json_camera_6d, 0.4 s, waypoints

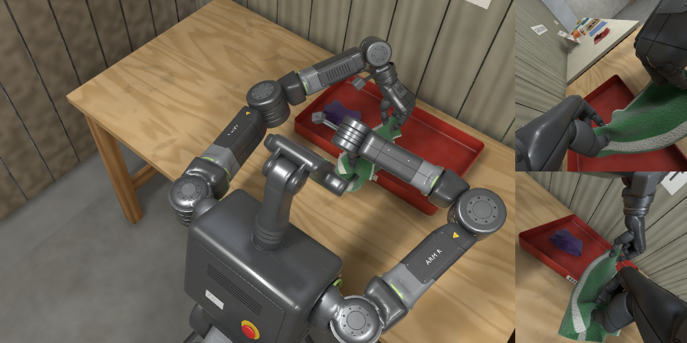R 263 -34 1311, 0 60 80, 64 -61 46, 4, tips 14 25 124, 18 43 123, 7 45 63, -10 43 56, -22 42 51. L 370 -128 1380, 0 60 80, -78 -51 37, 3, tips 15 -32 124, 16 -55 125, 7 -45 63, -10 -43 56, -22 -42 51. Base. Camera 1968, 0 -60 -80
{"right": {"position": [0.263, -0.034, 1.311], "rotation": [-0.766, -0.515, 0.385, 0.643, -0.612, 0.461], "gripper": 0.004, "thumb": [0.014, 0.025, 0.124], "index": [0.018, 0.043, 0.123], "middle": [0.007, 0.045, 0.063], "ring": [-0.010, 0.043, 0.056], "little": [-0.022, 0.042, 0.051]}, "left": {"position": [0.370, -0.128, 1.380], "rotation": [-0.632, 0.621, -0.464, -0.775, -0.508, 0.375], "gripper": 0.003, "thumb": [0.015, -0.032, 0.124], "index": [0.016, -0.055, 0.125], "middle": [0.007, -0.045, 0.063], "ring": [-0.010, -0.043, 0.056], "little": [-0.022, -0.042, 0.051]}, "base": [0.000, 0.000, 0.000]}

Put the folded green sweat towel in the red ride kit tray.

{"right": {"position": [0.290, -0.031, 1.311], "rotation": [-0.893, -0.360, 0.271, 0.451, -0.713, 0.537], "gripper": 0.000, "thumb": [0.018, 0.058, 0.112], "index": [0.023, 0.019, 0.107], "middle": [0.007, 0.045, 0.063], "ring": [-0.010, 0.043, 0.056], "little": [-0.022, 0.042, 0.050]}, "left": {"position": [0.367, -0.139, 1.392], "rotation": [-0.441, 0.718, -0.538, -0.897, -0.356, 0.261], "gripper": 0.000, "thumb": [0.019, -0.062, 0.111], "index": [0.023, -0.026, 0.110], "middle": [0.007, -0.045, 0.063], "ring": [-0.010, -0.043, 0.056], "little": [-0.022, -0.042, 0.051]}, "base": [0.000, 0.000, 0.000]}
